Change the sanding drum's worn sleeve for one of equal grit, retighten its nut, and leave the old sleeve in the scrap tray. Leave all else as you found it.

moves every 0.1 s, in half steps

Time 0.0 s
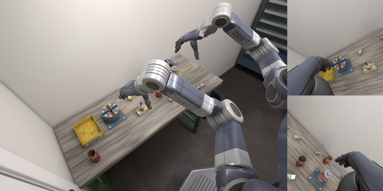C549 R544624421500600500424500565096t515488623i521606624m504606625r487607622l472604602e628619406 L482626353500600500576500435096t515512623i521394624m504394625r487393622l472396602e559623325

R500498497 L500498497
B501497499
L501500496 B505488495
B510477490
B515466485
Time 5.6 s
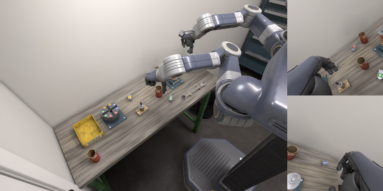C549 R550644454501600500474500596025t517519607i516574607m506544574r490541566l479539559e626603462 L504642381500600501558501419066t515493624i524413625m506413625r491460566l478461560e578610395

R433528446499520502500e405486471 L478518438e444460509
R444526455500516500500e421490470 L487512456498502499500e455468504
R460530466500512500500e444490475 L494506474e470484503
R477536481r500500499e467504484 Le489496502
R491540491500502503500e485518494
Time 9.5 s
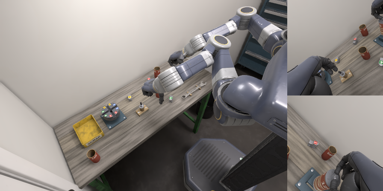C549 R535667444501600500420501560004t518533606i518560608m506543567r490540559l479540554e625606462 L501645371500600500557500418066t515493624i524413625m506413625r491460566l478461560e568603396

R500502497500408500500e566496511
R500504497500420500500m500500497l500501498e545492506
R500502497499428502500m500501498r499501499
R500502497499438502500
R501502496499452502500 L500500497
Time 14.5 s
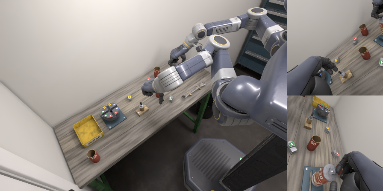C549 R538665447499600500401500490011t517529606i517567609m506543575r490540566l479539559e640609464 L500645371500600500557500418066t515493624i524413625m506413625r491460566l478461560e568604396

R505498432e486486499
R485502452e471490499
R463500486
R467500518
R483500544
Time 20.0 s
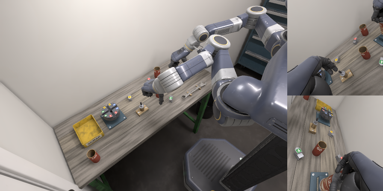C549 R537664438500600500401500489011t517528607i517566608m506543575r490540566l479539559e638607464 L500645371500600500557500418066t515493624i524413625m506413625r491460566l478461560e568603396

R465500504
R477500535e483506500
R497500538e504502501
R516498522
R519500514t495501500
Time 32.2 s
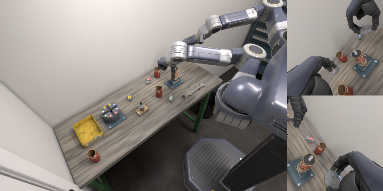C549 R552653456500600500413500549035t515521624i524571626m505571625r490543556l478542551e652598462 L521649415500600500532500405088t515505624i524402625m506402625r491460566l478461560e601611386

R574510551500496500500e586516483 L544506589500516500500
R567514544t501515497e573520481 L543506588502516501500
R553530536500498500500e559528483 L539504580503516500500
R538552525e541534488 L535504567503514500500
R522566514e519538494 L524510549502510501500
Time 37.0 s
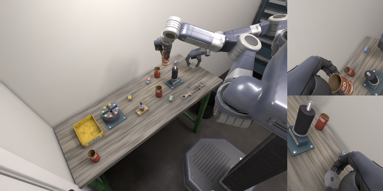C549 R570683468500600500412500547036t515521624i524571626m506571625r490543556l478542551e671617458 L516632431500600500529500404035t515480624i524429625m506430625r490457556l478458551e592601390

L398510429500476500500e435498525
L396508429500476500500t501492499e424496524
L396508429500476500500e419496520
L397510428500474500500e415500515
L398510429500474500500e416502511
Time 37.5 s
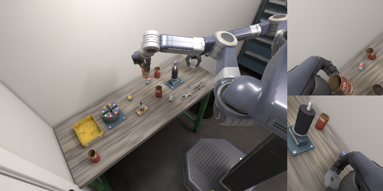C549 R570683468500600500412500547036t515521624i524571626m506571625r490543556l478542551e671618457 L487635412501600500551500414036t515480625i524429626m506430625r490457556l478458551e571600396

L398508429499476502500e410500504
L396508429499476502500e405500498
L396510429502476501500e407500492
L397510428502474501500t501490498i500506499m500504499e409504486
L398508429500474500500t501488498e405506478
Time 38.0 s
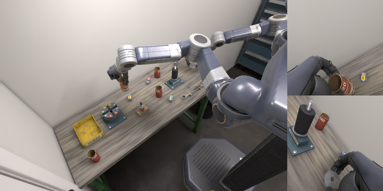C549 R570683468500600500412500547036t515521624i524571626m506571625r490543556l478542551e671618457 L458638392501600500570500428036t515480624i524429626m506430625r490457556l478458551e545600394

L398508429499476502500i499507499m500505499e407508472
L397508431500476503500e411506466
L397508431502476501500m500505498e416506459
L398508429500474500500t501490498i499506498e416506452
L398508429499474502500m500504498e417506445
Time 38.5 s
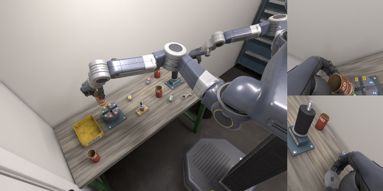C549 R570683468500600500412500547036t515521624i524571626m506571625r490543556l478542551e671618457 L429640373501600500585499447035t515480624i524429626m506430625r490457556l478458551e520601383

L404508435500476503500m500503499
L413510440500478503500t501487498i499507499m500504499
L424520448500482503500t501484496i499508498m500506498
L439534458500486503500t501483496i499509498m500507498
L460554474502490501500t501484497e472528467
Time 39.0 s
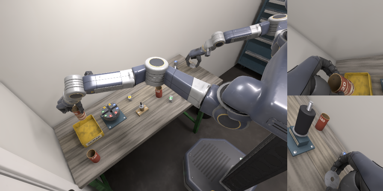C549 R570683468500600500412500547036t515521624i524571626m506571625r490543556l478542551e671618457 L406646357500600500593500464035t515479624i524429625m506430625r490457556l478458551e502605367

L479572488500494500500e489532485
L494578495e496536495
L500574500
L503554500t501490498i499506499m500504499
L504538501
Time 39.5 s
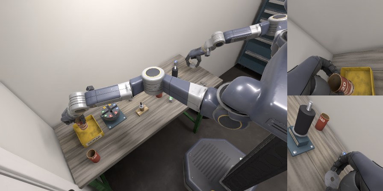C549 R570683468500600500412500547036t515521624i524571626m506571625r490543556l478542551e671618457 L403665356501600500594499466035t515479624i524429625m506430625r490457556l478458551e500614365

L503518500t501491498
hold
hold
Lt501488499
Lt501487498i499507499m500505499
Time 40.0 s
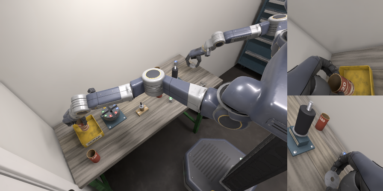C549 R570683468500600500412500547036t515521624i524571626m506571625r490543556l478542551e671618457 L403668356501600500594499466035t515480624i524429625m506430625r490457556l478458551e501615365

L504496498
L506496499t501488498
Lt501490498
Lt501491499i499506499m500504499
Lt501492499
Li500505499m500503499
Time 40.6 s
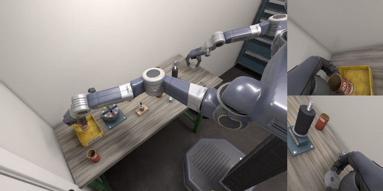C549 R570683468500600500412500547036t515521624i524571626m506571625r490543556l478542551e671618457 L404667356500600500594500466036t515480625i524429626m506430625r490457556l478458551e501615365

L503502500t501492499
L503512502i500504499
L505526504t501493499m500502499r500500501
L508538503l501500501
L509542504
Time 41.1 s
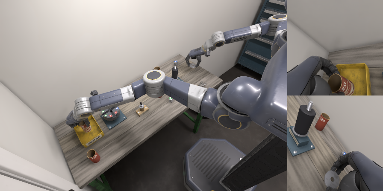C549 R570683468500600500412500547036t515521624i524571626m506571625r490543556l478542551e671618457 L404674357501600500594499466036t515480625i525429626m506430625r490457557l478458552e502618366

L506540505t500492498i499505499m500503499e504514501
L506532502t500491498r499500499
L506524499l500500499
L503514500t501489499i499506499m500504499
Lt501488498m500505498
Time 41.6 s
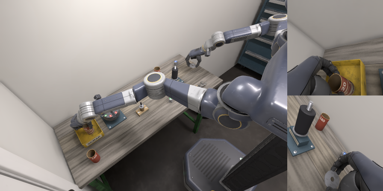C549 R570683468500600500412500547036t515521624i524571626m506571625r490543556l478542551e671618457 L405681358501600500594499466035t515480624i524429626m506430625r490457556l478458551e502622366

Li499507498
Lt501489498
Li499506499m500504499
Lt501495500i499503500m500502500
L501500498t500499500i500500501m500500501
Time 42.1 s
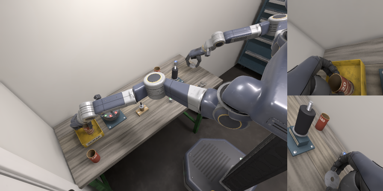C549 R570683468500600500412500547036t515521624i524571626m506571625r490543556l478542551e671617457 L405681358501600500594500466036t515480625i524429626m506430625r490457556l478458551e502622366

Lt500501500i500499500m500499500
Lt500502500i500497500m500497500
L502490497t500504499i500496499m500496499
L504478498t500507500i500491500m500491500r500501502l500501501
L503460500t500514500i500485500m500484500r500501504l500501503
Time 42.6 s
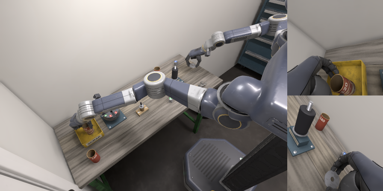C549 R570683468500600500412500547036t515521624i524571626m506571625r490543556l478542551e671617457 L405679358501600500594500466050t515487624i524421626m506422625r490458557l478459552e502621366

L502442501t500520500i500479500m500478500l500501503
L505434494i499484500m500482500r500501506l501502506
L507436483500498500500m500490500
L513448468500496500500r500501505l500500503e499470504
L521470451500494500500r500500502l500500502
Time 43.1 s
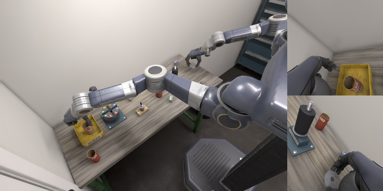C549 R570683468500600500412500547036t515521624i524571626m506571625r490543556l478542551e671618457 L407663353500600500595500469088t515505624i523402626m506402625r490460565l478461558e503614368

L528488431500490500500r500500502
L534498416500488500500
L535504407500488500500e496498495
L539506402500486500500
L536504410500488500500
